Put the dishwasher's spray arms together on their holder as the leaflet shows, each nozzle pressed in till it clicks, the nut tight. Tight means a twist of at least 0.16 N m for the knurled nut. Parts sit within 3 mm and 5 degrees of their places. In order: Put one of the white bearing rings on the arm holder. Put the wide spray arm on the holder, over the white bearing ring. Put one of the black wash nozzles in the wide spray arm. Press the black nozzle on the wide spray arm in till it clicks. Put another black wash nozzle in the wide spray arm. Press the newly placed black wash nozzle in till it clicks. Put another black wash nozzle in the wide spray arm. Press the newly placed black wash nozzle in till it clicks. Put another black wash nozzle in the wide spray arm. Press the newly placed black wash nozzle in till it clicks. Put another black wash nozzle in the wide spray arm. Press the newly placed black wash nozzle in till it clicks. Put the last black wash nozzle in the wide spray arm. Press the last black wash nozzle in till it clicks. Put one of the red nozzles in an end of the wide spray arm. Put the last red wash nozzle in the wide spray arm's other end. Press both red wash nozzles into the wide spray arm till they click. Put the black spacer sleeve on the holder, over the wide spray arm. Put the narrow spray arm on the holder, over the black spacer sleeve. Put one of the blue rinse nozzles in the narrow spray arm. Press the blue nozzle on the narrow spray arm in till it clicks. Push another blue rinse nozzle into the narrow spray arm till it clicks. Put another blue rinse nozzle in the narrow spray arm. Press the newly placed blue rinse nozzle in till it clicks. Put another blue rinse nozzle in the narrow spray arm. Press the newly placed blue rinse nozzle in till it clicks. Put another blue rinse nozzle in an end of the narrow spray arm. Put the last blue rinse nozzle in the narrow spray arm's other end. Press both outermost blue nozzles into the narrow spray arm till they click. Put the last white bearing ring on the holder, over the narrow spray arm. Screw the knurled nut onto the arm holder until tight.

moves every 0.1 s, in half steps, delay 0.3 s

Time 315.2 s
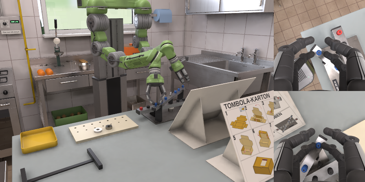C518 R524608524500587450400500500016t518484646i518516647m482510645r482485646e468564607 L580602609550586504508500400021t518518646i518481647m482482647r482518647e521566677

R498516501
R498516501
R498516501 L500500500
hold
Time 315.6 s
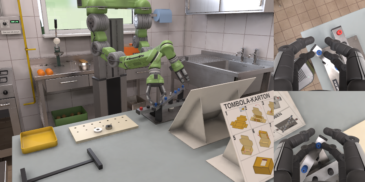C518 R524608524500586450400500500016t518484646i518516647m482510645r482485646e468565607 L580602610550586504508500400021t518518646i518481647m482482647r482518647e521566677

hold
hold
R495506503m500493498r500507498
R495500503m500499500r500501500
